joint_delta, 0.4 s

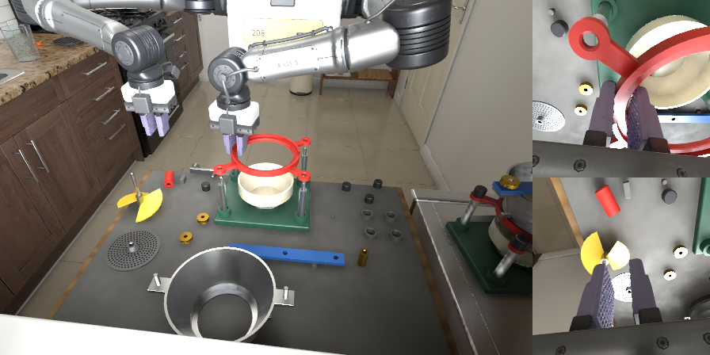R joints 96 60 -107 130 -96 79 -110, 390 -258 198, 0 0 -100, 0 100 0, 19. L joints 91 6 -105 104 87 -75 90, 396 -75 165, 0 0 -100, 17 99 0, 16. Torso joints 417. Base. Camera 1001 64 549, -79 -9 -61, -12 99 0

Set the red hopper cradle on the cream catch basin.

L484494487490483506501484 B500500500
